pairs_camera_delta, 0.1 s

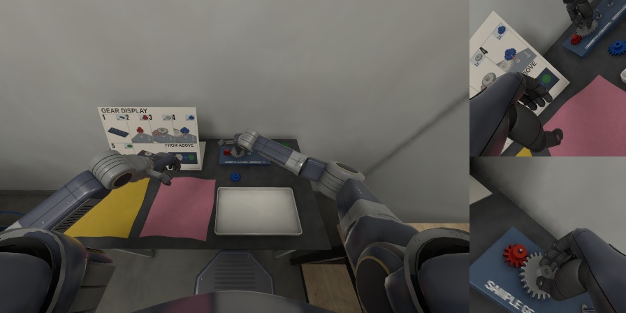R 15 -32 802, -5 58 82, -12 -81 57, 14, tips 15 31 124, 21 60 125, 4 60 126, -12 54 122, -28 56 109. L -229 70 579, 0 61 80, -25 77 -59, 46, tips 15 -16 124, 21 -77 125, 4 -77 125, -12 -78 122, -28 -80 109. Base. Head 0 53. Camera 668, 0 -61 -80

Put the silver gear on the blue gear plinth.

R: position x=+0 y=-1 z=-1 grip=-14 thumb thumb_x=+0 thumb_y=+3 thumb_z=-1 index index_x=-1 index_y=-3 index_z=-1 middle middle_x=+0 middle_y=-2 middle_z=+0 ring ring_x=+0 ring_y=+0 ring_z=+0 little little_x=+0 little_y=+0 little_z=+0 | L: position x=+21 y=-2 z=+10 rotation rx=+0.0 ry=-0.1 rz=-0.2 grip=+1 thumb thumb_x=+0 thumb_y=+0 thumb_z=+0 index index_x=+0 index_y=+0 index_z=+0 middle middle_x=+0 middle_y=+0 middle_z=+0 ring ring_x=+0 ring_y=+0 ring_z=+0 little little_x=+0 little_y=+1 little_z=+0 | base forward=+0 left=+0 turn_left=+0.0
